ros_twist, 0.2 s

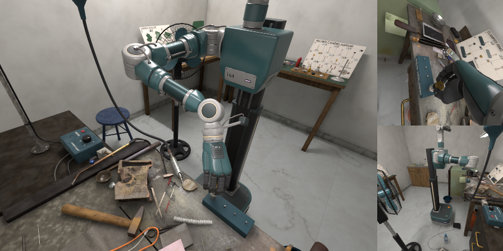R 420 171 899, 2 0 -100, 60 80 1, 18, tips 16 33 123, 21 65 125, 4 68 125, -13 63 122, -28 65 109. Base. Camera 765 334 1371, -62 -53 -58, -68 74 5

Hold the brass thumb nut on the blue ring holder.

twist: {linear: {x: -0.001, y: 0.004, z: 0.000}, angular: {x: -0.04, y: 0.00, z: -1.39}}
gripper: {position: 0.003}
thumb: {thumb_x: 0.000, thumb_y: -0.004, thumb_z: 0.002}
index: {index_x: 0.001, index_y: 0.003, index_z: 0.000}
middle: {middle_x: -0.005, middle_y: -0.003, middle_z: 0.000}
ring: {ring_x: 0.000, ring_y: -0.006, ring_z: 0.000}
little: {little_x: 0.000, little_y: 0.000, little_z: 0.000}
cmd_vel: {linear: {x: 0.000, y: 0.000}, angular: {z: 0.00}}
